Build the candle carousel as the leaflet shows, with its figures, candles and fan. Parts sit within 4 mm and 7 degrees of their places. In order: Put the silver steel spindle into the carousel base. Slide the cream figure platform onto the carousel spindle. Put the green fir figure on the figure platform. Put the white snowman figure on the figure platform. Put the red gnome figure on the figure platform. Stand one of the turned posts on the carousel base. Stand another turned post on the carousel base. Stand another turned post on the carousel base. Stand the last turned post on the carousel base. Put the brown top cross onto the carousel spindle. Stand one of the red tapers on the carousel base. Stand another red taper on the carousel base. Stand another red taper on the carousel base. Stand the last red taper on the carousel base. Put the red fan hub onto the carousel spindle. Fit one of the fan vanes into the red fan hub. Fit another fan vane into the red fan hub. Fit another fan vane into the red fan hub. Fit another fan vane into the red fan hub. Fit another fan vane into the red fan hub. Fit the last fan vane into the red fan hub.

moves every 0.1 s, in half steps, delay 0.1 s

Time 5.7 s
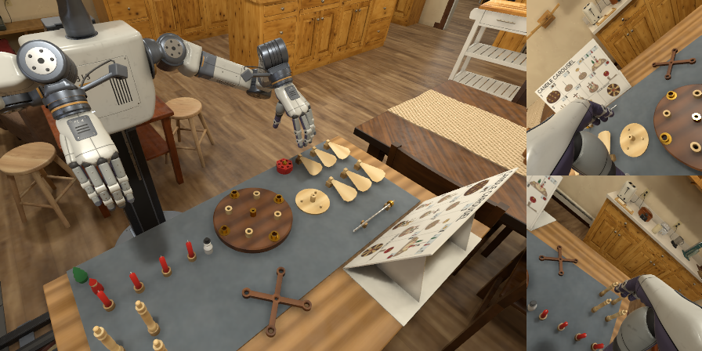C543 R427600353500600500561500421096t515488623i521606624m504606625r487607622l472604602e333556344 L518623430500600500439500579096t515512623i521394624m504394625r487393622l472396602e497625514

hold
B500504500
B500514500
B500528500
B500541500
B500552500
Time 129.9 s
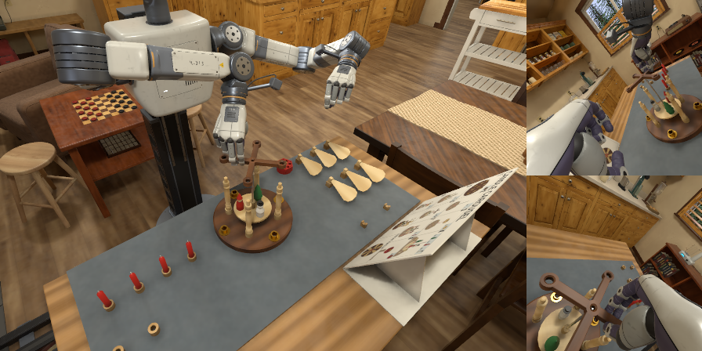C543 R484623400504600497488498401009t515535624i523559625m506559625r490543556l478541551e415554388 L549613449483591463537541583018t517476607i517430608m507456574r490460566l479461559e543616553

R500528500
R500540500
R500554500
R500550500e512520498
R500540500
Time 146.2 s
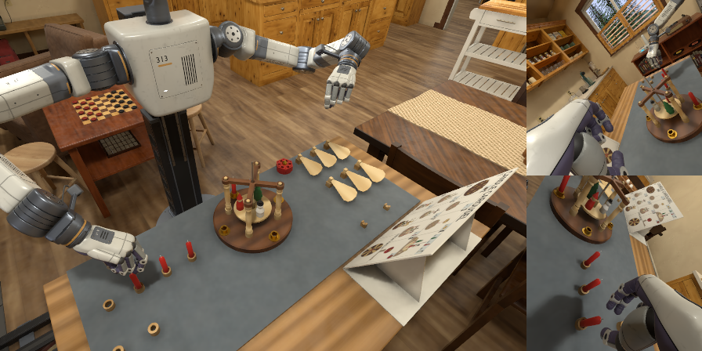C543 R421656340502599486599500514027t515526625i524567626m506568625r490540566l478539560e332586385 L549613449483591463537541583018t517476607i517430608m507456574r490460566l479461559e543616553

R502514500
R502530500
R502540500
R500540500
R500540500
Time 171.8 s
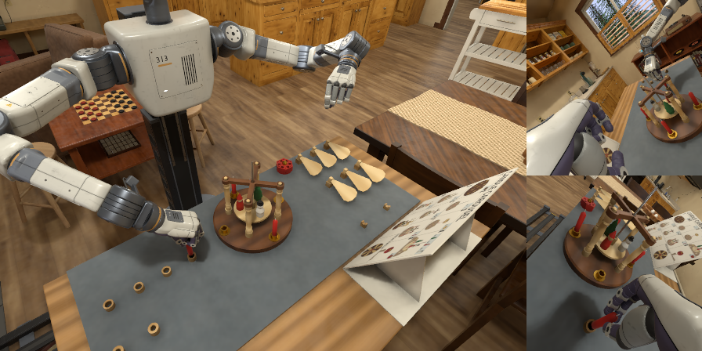C543 R451662362500600500592500539006t515535625i524557626m506554625r490541559l479541554e356590374 L549613449483591463537541583018t517476607i517430608m507456574r490460566l479461559e543615553

R522494520
R540488535
R555482548500500502500
R563480559502500502500e551480492
R565482560
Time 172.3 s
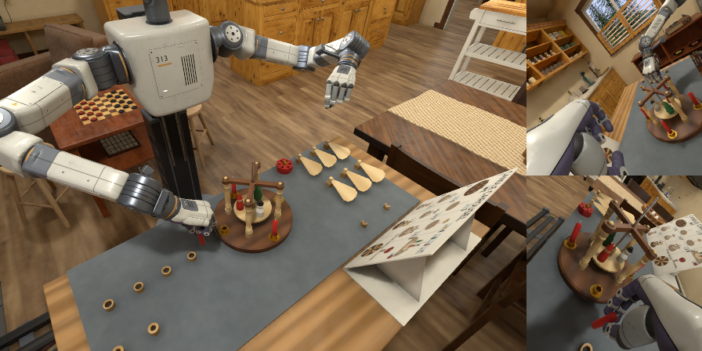C543 R460659371499600501592500539006t515535625i524557626m506554625r490542559l479541553e361589373 L549613449483591463537541584018t517476607i517430608m507456574r490460566l479461559e543615553

R558488555502500502500
R548492545
R530498529
R513498514
R502500502
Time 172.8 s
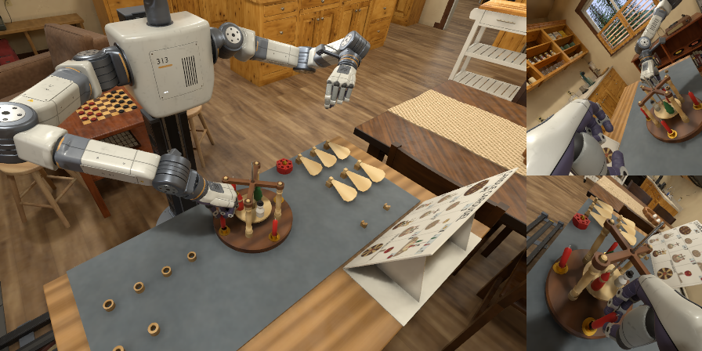C543 R472656382498600502592501539006t515535625i524557626m506554625r490542559l479541553e373585372 L549613449483591463537541584018t517476607i517430608m507456574r490460566l479461559e543616553

hold
hold
R500504500
R500508500502500498500
R498516500
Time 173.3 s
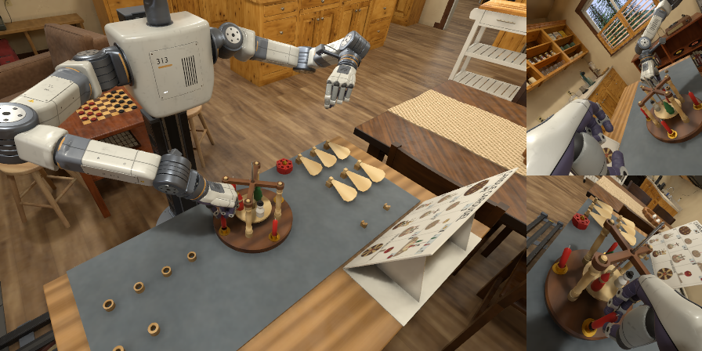C543 R472657382499600502592500539006t515535625i524557626m506554625r490542559l479541553e374585372 L549613449483591463537541583018t517476607i517430608m507456574r490460566l479461559e543616553

R498522498
R500526498
R502524500
R502516500
R500506500
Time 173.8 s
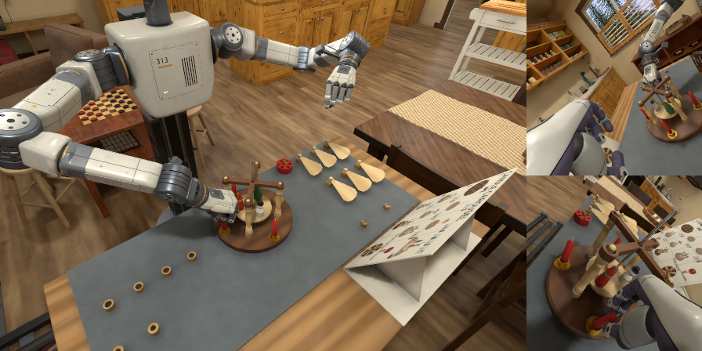C543 R472663382500600503592499539006t515535625i524557626m506554625r490542559l479541553e374589372 L549613449483591463537541584018t517476607i517430608m507456574r490460566l479461559e543616553

Rt503507498i499494498m501500500
Rt503508498
Rt503507498
Rt501503499i499497499m499500500
Rt499500500i499500500m499500500
Rt500498500i500502500m500502500
Rt500496500i500504500m500504500
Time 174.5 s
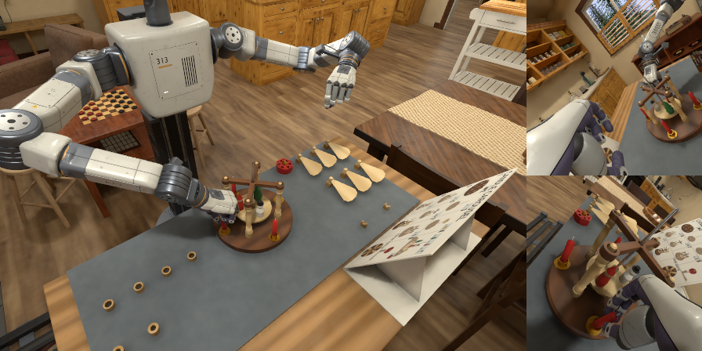C543 R472663382500600503592499539007t515534625i524557626m506554625r490542559l479541553e374589372 L549613449483591463537541583018t517476607i517430608m507456574r490460566l479461559e543616553

Rt500490500i501512500m500513500r500500502l500499501
Ri500510499m500512500r500498503l500498503
Rt500496499i499506499r500498503
Rr500498503l501499503
Rt500501500i500499500r500500502l501499502
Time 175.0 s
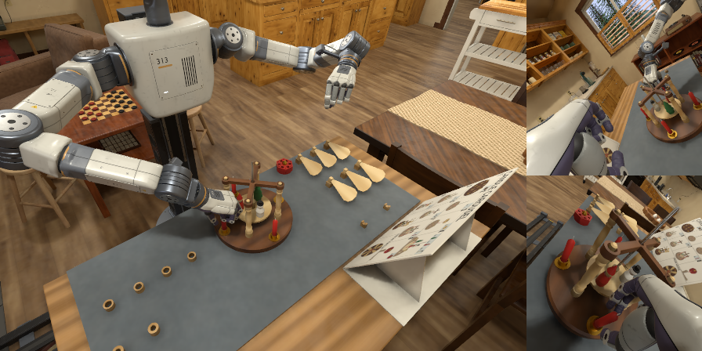C543 R472663382500600503592499539028t515525625i524568625m506567625r490540562l478539556e374589372 L549613449483591463537541583018t517476607i517430608m507456574r490460566l479461559e543616553

Rr500500502l500500502
R500486500r500500502l500500502
R500460500r500500502
R503430504500502500500t500488500i500513500m500512500e492462502
R508406511t500478500i500522500m500522500r500501501e495448503
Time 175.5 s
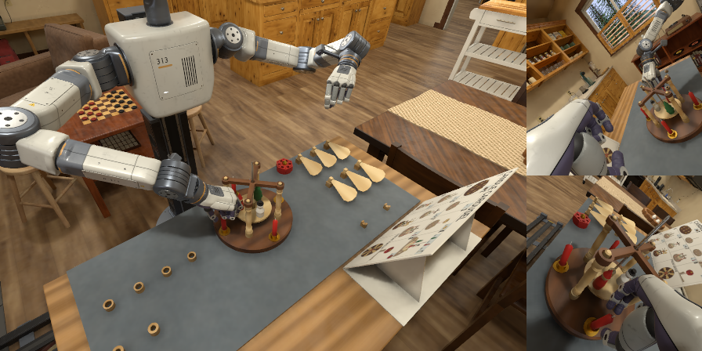C543 R472658382500600503592499539027t515526625i524567625m506568625r490539565l479539559e373588372 L549613449483591463537541584018t517476607i517430608m507456574r490460566l479461559e543616553

R515396523500504500500e503442505
R524398536498506502500m500511500e514442507
R530402547498506502500e522440510
R533404550500508500500e523440512
R533408552500508500500e528440515
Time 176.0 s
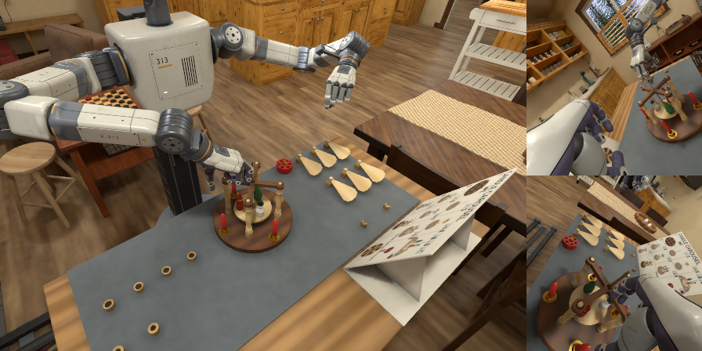C543 R478631390499600502594500535070t515504625i524589625m506589625r490540566l479539559e375573373 L549613449483591463537541584018t517476607i517430608m507456574r490460566l479461559e543616553

R534418558500508500500e534442518
R538444564500508500500e540450518
R542478567500510500500e548460517
R545516568500510500500e559470517
R546548574500508500500e569478519
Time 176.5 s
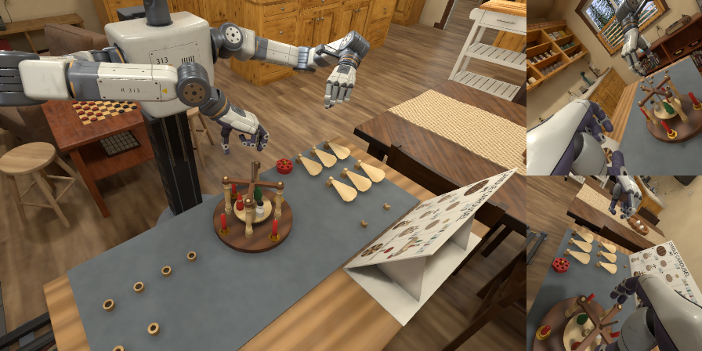C543 R488617406499600501596500527071t515504624i524589625m506589625r490540566l479539559e385559378 L549613449483591463537541584018t517476607i517430608m507456574r490460566l479461559e543616553

R546566574500508498500e576482523
R546572576500508498500e586486529
R546572574500508500500e591490535
R546574576500508500500e595502538
R546574574500508500500e589534527
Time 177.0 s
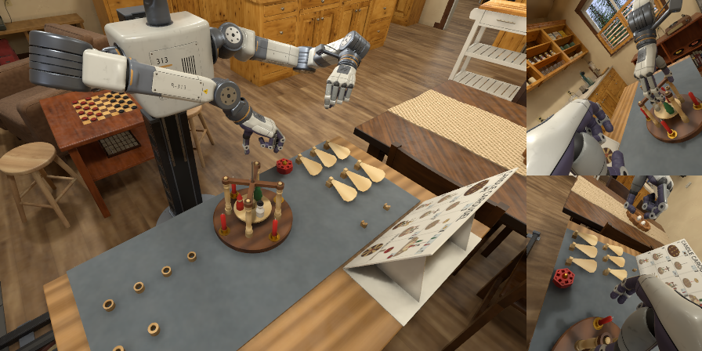C543 R500635426499600501598501520071t515504624i524589625m506589625r490540566l479539559e406555384 L549613449483591463537541584018t517476607i517430608m507456574r490460566l479461559e543616553

R546572574500508498500e584552524
R546572574500510498500
R546572574498510498500
R546572574498508498500e577578535
R546570574500508498500e565610530
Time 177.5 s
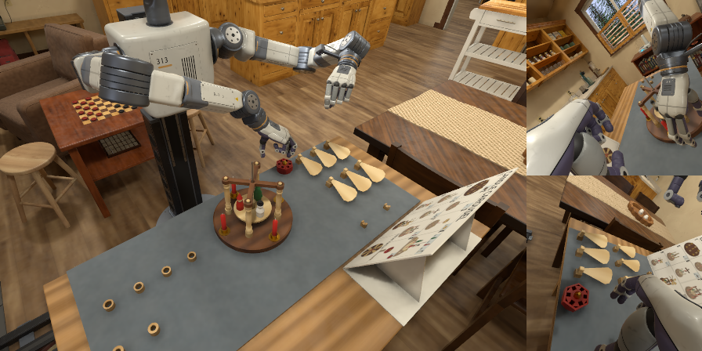C543 R512654446499600500599501512071t515504624i524589625m506589625r490540566l479539559e429567393 L549613449483591463537541584018t517476607i517430608m507456574r490460566l479461559e543616553

R542564565500508500500e548624523
R533554552500506500500e533614522 Le500498502
R521534532500504498500e515578515
R508516517
hold
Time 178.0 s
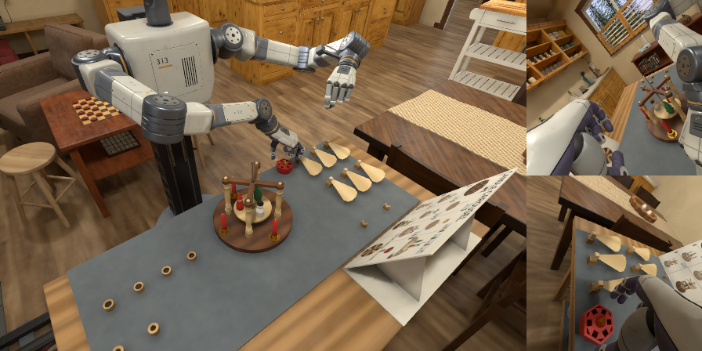C543 R521667459500600500600500507071t515504624i524589625m506589625r490540566l479539559e441593400 L549614449483591463537541583018t517476607i517430608m507456574r490460566l479461559e543616553

hold
hold
hold
hold
R500522500e496532499
R500542500e492560500
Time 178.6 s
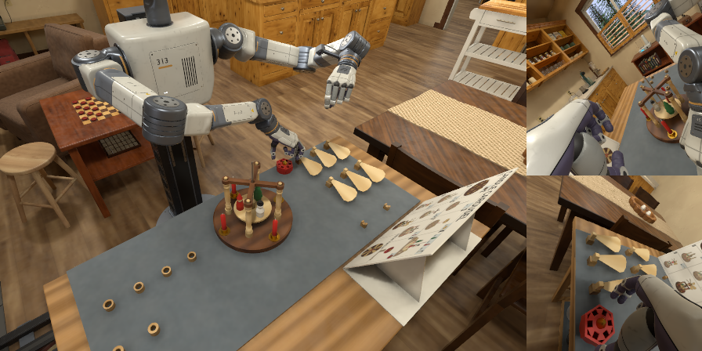C543 R521667459500600500600500507071t515504624i524589625m506589625r490540566l479539559e441594400 L549613449483591463537541583018t517476607i517430608m507456574r490460566l479461559e543616553

R500554500e491574504
R500548500e489566504
R500532500e493542504
Re496514501
hold
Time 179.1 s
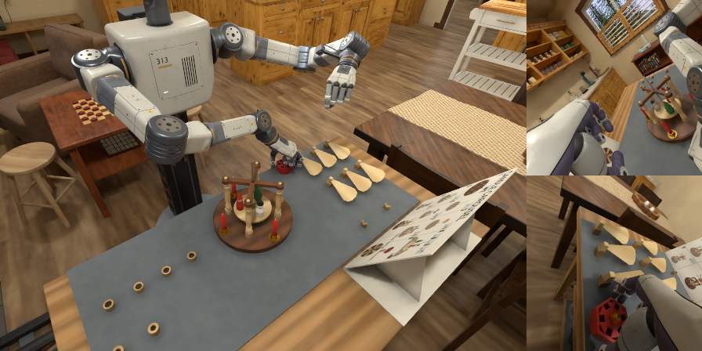C543 R521678459500600500600500507071t515504624i524589625m506589625r490540566l479539559e439609400 L549613449483591463537541583018t517476607i517430608m507456574r490460566l479461559e543616553

Rt500505500i500494500m500495500
hold
Ri500494500m500495500
Rt500504500i500495500m500495500
Rt500504500i500495500m500495500
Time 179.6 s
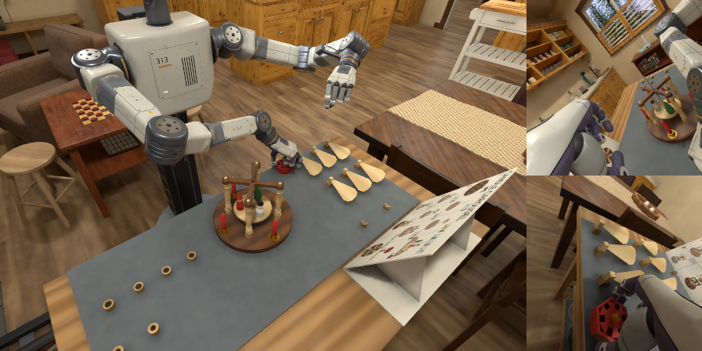C543 R521678459500600500600500507061t515508625i524583625m506585625r490540566l479539559e439609400 L549613449483591463537541583018t517476607i517430608m507456574r490460566l479461559e543616553

Rt500504500i500495500m500495500
Rt500499500i499500500m500495500
Rt501502500i499499500m500499500
Rt501508500i499497500m500498500r500500498l500501499
Rt501513499i500495500m500497499r500500497l501500497
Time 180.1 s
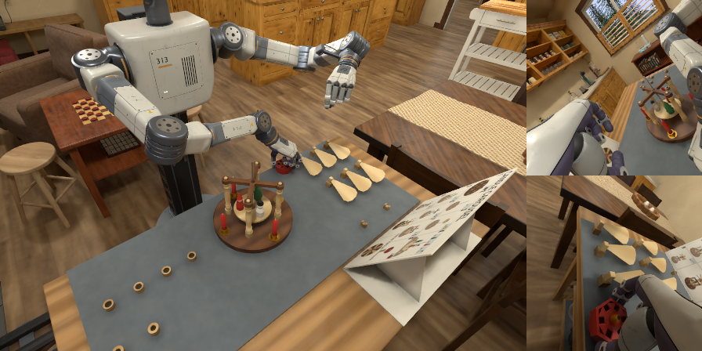C543 R521678459500600500600500507056t515509625i523580625m506580625r490540566l479539559e439609400 L549613449483591463537541583018t517476607i517430608m507456574r490460566l479461559e543616553

R500498500t500513499i500494500m500496499
R500488500t500513499i500493500m500494499r500500497l501501497e497500496
R500476500t500512499i499492499m500493499r500500497l501500497e495502495
R500470500l500500498e495502495
R500472500r500500497l500500498e495500495
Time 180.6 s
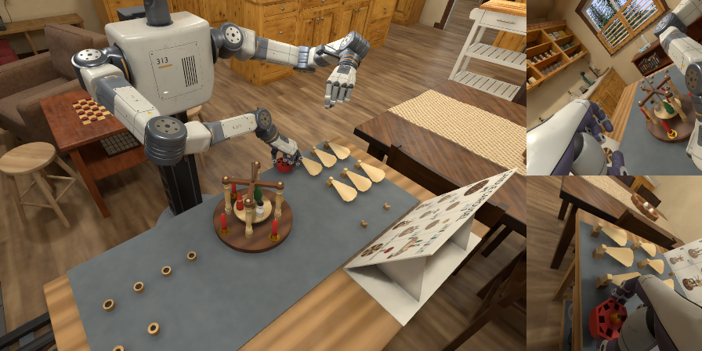C543 R521675459500600500600500507054t515511624i524579626m507580625r491540561l479539555e438609400 L549613449483591463537541584018t517476607i517430608m507456574r490460566l479461559e543616553

R500482500e498504498
Rr499501497l500501498e498502498
hold
hold
R493480485500502500500r500501499l500501499e485512489
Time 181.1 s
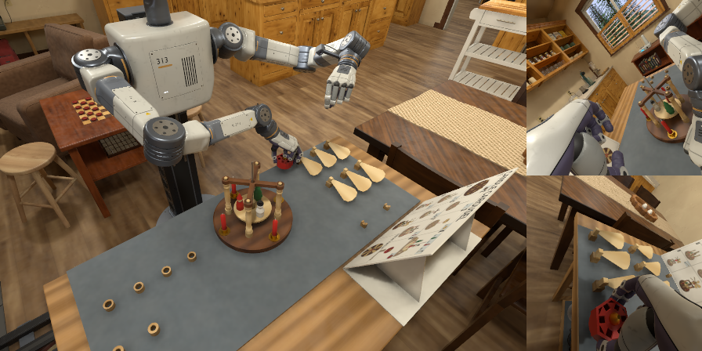C543 R521672459500600500600500507054t515511624i523579625m507579625r490541558l479540552e438610399 L549613449483591463537541583018t517476607i517430608m507456574r490460566l479461559e543616553

R485458468500506500500e475506477
R477434449500512500500
R474420442500514500500r500501499l500501499
R473412436500516500500
R473412436500516502500
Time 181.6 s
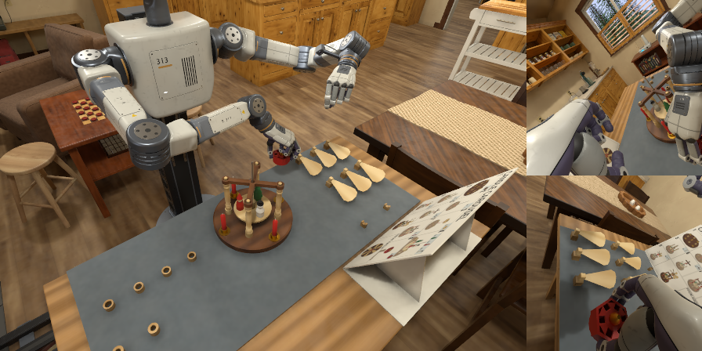C543 R516657449500600500600500499054t515511624i523579625m507579625r490542557l478542551e431607393 L549613449483591463537541583018t517476607i517430608m507456574r490460566l479461559e543616553

R473412436500516502500
R471412437500514500500e458446466
R471414439500514500500e457444468
R471412437500516500500
R473412436500516502500
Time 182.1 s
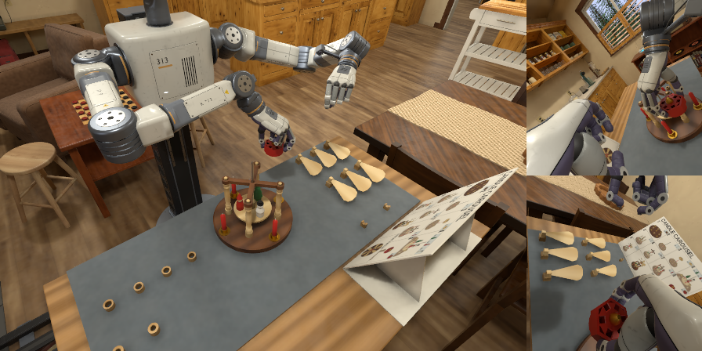C543 R508634432501600500599499485054t515511624i523579625m507579625r490542556l478542551e420594383 L549613449483591463537541583018t517476607i517430608m507456574r490460566l479461559e543616553

R473414436500514502500
R470420431500516500500
R466434423500518500500
R462462416500518500500e441478479
R462488412500516500500
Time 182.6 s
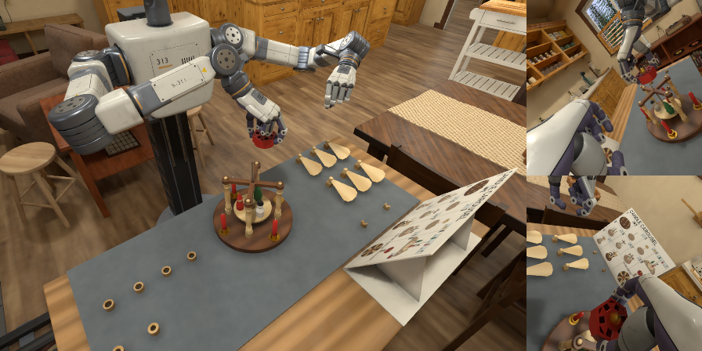C543 R500614414501600501595500470054t515511624i523579625m507579625r490542556l478542551e408583377 L549613449483591463537541583018t517476607i517430608m507456574r490460566l479461559e543616553

R466508421500512502500
R473518440500510502500
R487514468
R496508491
hold
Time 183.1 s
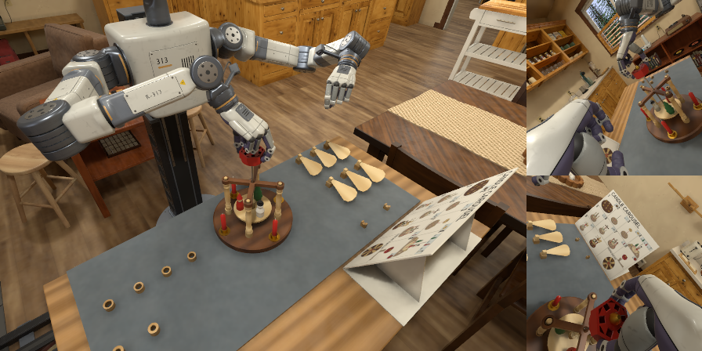C543 R493616398500600501592500462054t515511624i523579625m507579625r490542556l478542551e396584374 L549613448483591463537541583018t517476607i517430608m507456574r490460566l479461559e543616553

hold
hold
R498502500500500498500
R498506500499500496500
R498512500
R500518500
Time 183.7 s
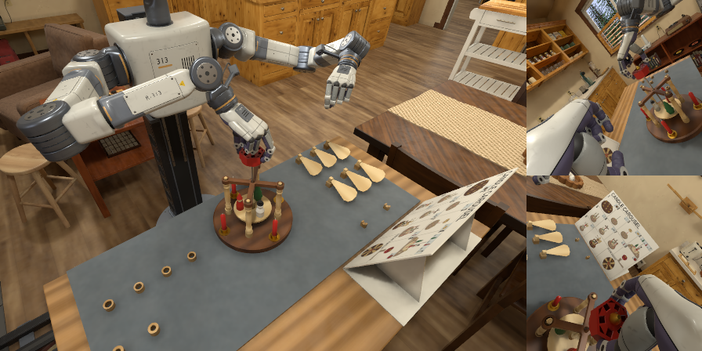C543 R493617398501600500592499462054t515511624i523579625m507579625r490542556l478542551e395585373 L549613449483591463537541583018t517476607i517430608m507456574r490460566l479461559e543616553

R500520500
R500520500
R500520500
R500520500
R500520500
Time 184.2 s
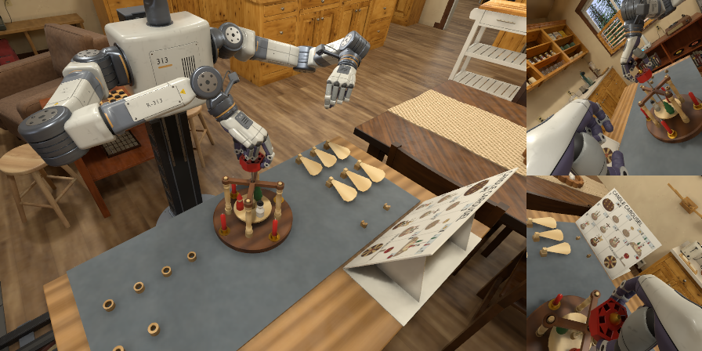C543 R493622398502600500592499462054t515511624i523579625m507579625r490542556l478542551e394588373 L549613449483591463537541583018t517476607i517430608m507456574r490460566l479461559e543616553

R500518500
R500512500
hold
hold
hold
Lt501502504i499496506
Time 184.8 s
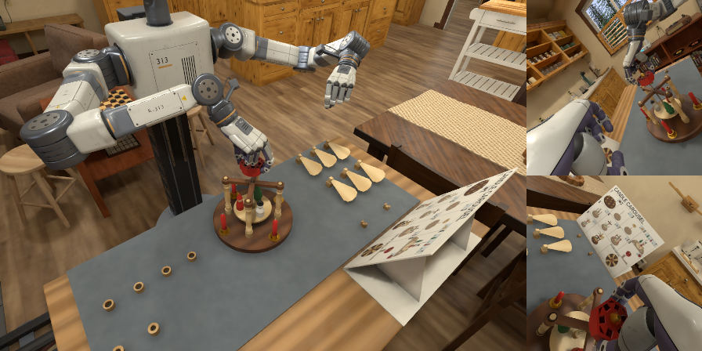C543 R493625398502600500592499462054t515511624i523579625m507579625r490542556l478542551e394590373 L549613449483591463537541583018t517476607i517430608m507456574r490460566l479461559e543616553

Lt501511513i498485515
Lt501524517i498473516
Lt499528512i500470508
Lt500525504
Lt498514499
